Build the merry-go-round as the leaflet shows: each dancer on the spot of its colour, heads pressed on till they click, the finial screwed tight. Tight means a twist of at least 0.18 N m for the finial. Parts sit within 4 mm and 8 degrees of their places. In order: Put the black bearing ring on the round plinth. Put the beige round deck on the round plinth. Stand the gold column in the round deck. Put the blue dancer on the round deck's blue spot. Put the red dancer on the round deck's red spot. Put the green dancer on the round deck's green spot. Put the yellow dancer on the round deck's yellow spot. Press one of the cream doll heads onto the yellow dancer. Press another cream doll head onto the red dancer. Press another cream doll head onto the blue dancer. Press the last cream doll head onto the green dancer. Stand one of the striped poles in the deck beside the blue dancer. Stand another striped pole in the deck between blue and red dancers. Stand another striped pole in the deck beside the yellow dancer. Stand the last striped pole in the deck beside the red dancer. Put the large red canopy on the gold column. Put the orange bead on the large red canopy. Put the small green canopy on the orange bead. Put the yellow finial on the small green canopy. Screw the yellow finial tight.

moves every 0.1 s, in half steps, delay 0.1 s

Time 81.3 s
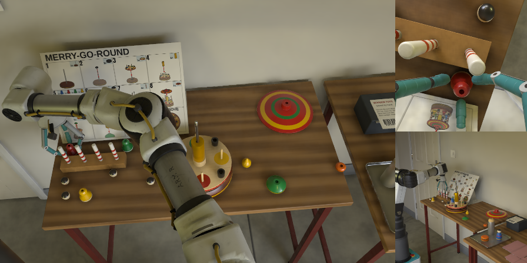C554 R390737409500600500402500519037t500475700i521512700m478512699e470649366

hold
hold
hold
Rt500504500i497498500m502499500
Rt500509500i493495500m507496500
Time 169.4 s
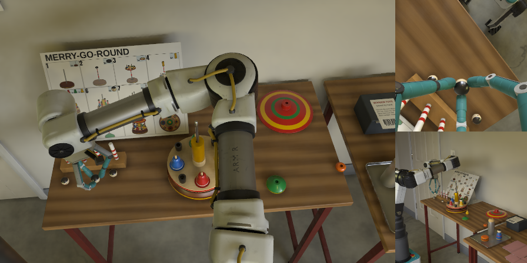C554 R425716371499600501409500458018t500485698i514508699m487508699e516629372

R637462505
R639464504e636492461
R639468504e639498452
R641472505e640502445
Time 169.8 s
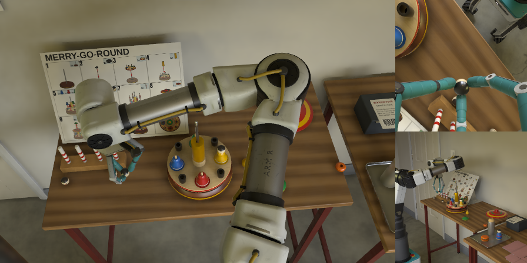C554 R447710372499600501409500458018t500485698i514508699m487508699e539626368

R641478505e636508438
R642482506
R641488505
R637496505
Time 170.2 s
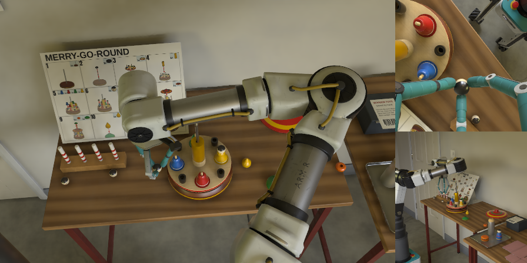C554 R470706373499600501409500458018t500485698i514508699m487508699e560627358

R630506505
R608518504
R578528501
R547528500
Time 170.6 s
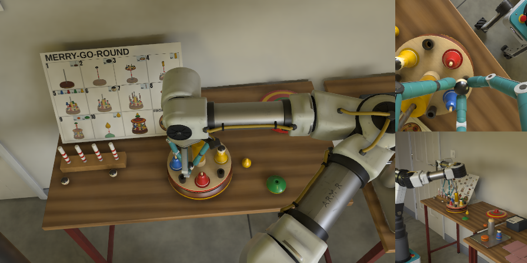C554 R490707373499600500409499458018t500485698i514508699m487508699e578633346

hold
hold
hold
hold
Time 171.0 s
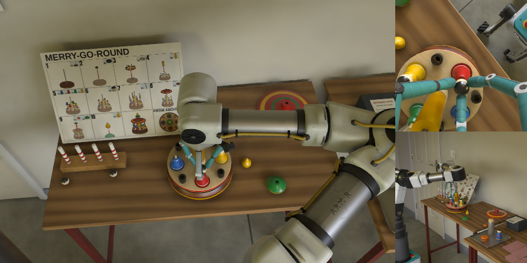C554 R496710374500600500409500458018t500485698i514508699m487508699e582636342

R497498499499500498500
R497502499497500499500
R496504500494500501500e501498502
R496508500i485491494
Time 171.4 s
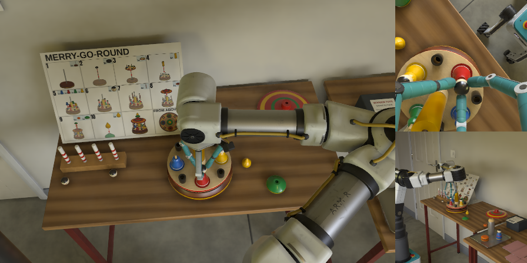C554 R496711374500600499409500458018t500485698i514508699m487508699e582636343

R497510502495500503500
R497512499
R499512498
R499510498
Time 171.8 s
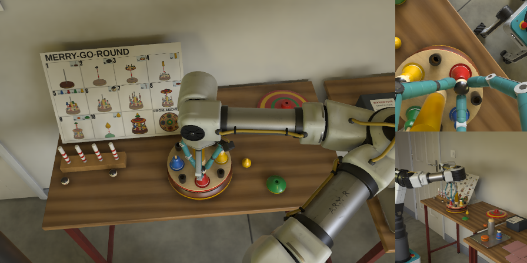C554 R496713374499600496409498458018t500485698i514508699m487508699e582636343

R498510497
hold
hold
hold
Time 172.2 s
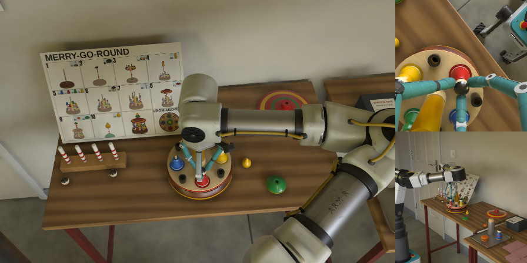C554 R496714374499600496409497458018t500485698i514508699m487508699e582637343

hold
R499502498t500517494i476485489m522488491
R499506498t500525490i467480482m531482484
R498510497i466479482m532482484
R500512496
R500514496
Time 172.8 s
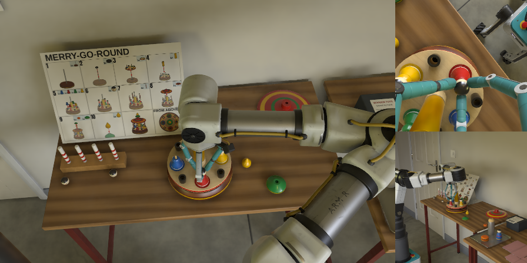C554 R496715374499600496409497458017t500486698i514508698m488507698e582637343

R500516496
R500516496
hold
hold
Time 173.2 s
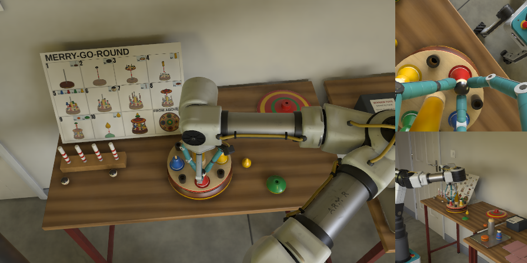C554 R496717374499600497409497458017t500486698i514508698m488508698e582638343

hold
R499500498t500512496i482489493m516490494
R498492501t500499500i500500501m500500501
R498492501i501500500m499500500
Rt500499500i501501500m499501500
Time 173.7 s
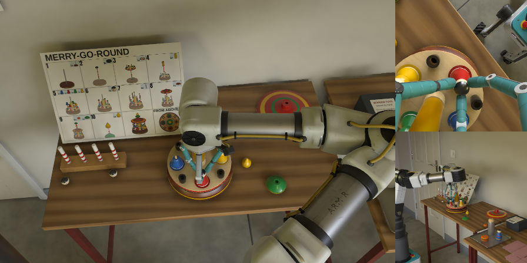C554 R496716374499600497409497458018t500485698i514509699m487508699e582638343

Rt500499500i501501499m499501499
Rt500498500i502501500m498501500
Rt500497500i502501500m497502500
R498494497m498501500
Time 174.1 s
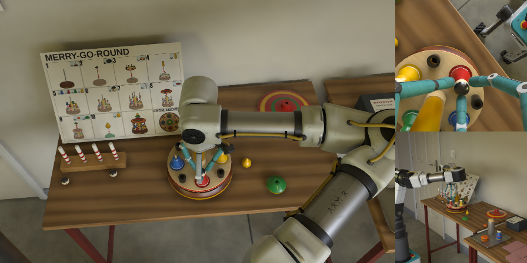C554 R496716374499600496409497458023t500482698i516510698m485509699e582638343

R498480497t500498500i502501500m497502500
R493464497t500497501i502501500m497501500
R476454499i502501501m497501501
R453452500500498500500t500498501e466470525
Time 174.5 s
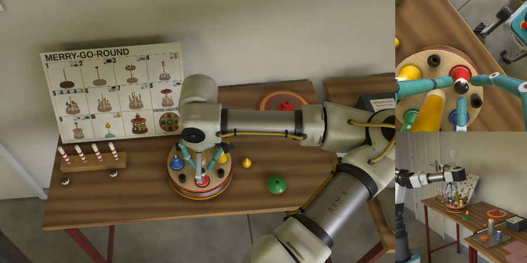C554 R496714374499600496409497458030t500479698i519511699m481511699e582637343

R418460504e438460548
R387470506502496499500t500499501i501500500
R365482506
R353492506502496499500
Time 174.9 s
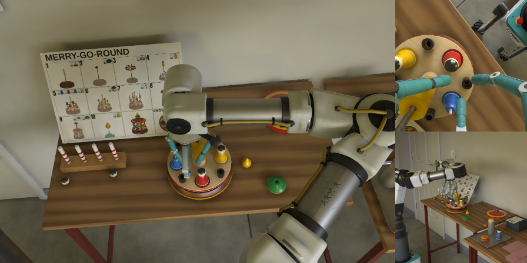C554 R486708375499600497410498457034t500477699i520512700m480512700e573631350

R351500502e372482571
R351508502503496501500e370488563
R349512503e367492556
R350518505503496501500e366500549
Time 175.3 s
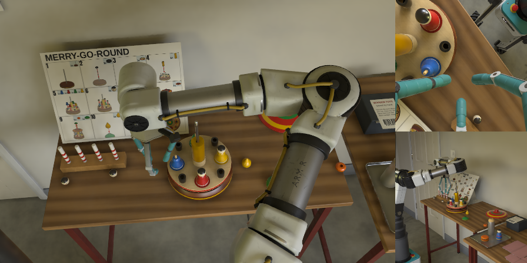C554 R463707376500600497411499455035t500476700i521512700m480512700e553627362

R350520505501496502500e364506542
R352524504501496502500e364514534
R352528504503496501500e361518526
R355530505503496501500e362524519
